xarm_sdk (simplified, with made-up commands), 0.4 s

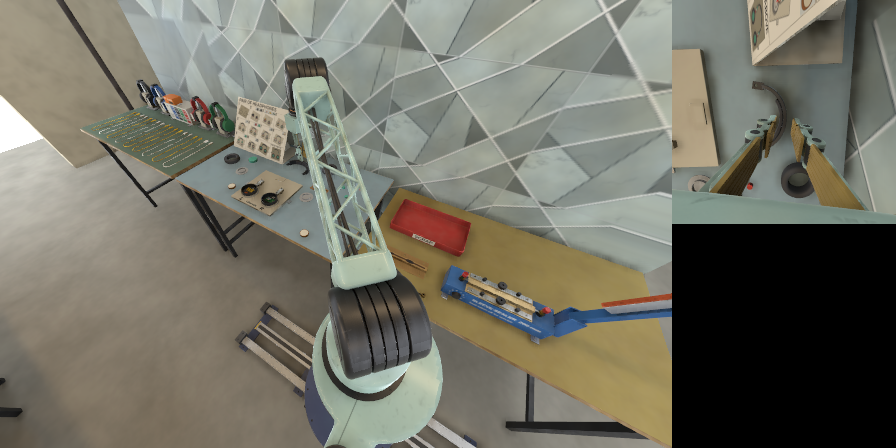R 787 -758 71, 0 0 -100, -17 -99 0, 31. Base. Camera 20 143 792, 34 -57 -75, -86 -52 0
arm.set_servo_cartesian([787.5, -757.8, 71.2, 180.0, -0.2, -9.9])
arm.set_gripper_position(147)
base.move(0.0, 0.0, 0.0)

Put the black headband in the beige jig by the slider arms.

arm.set_servo_cartesian([785.3, -754.4, 46.6, 179.9, -0.2, -10.0])
base.move(0.1, 0.0, 0.0)
